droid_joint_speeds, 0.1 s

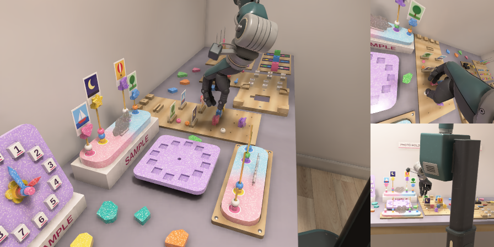R joints 82 50 -112 120 51 -96 145, 437 -211 940, -2 7 -100, 38 -92 -7, 22, tips 15 28 124, 23 65 125, 6 65 125, -10 40 66, -21 39 59. Torso joints 802. Base. Camera 669 381 1255, -20 -83 -52, -97 23 1

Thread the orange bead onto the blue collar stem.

[0.05, 0.04, -0.01, 0.05, -0.05, 0.05, -0.16, 0.77, 0.000, 0.000, 0.000, 0.000, 0.000, 0.000, 0.000, 0.000, 0.000, 0.000, 0.000, 0.000, 0.000, 0.000, 0.000, 0.000, 0.000, 0.000, 0.00]
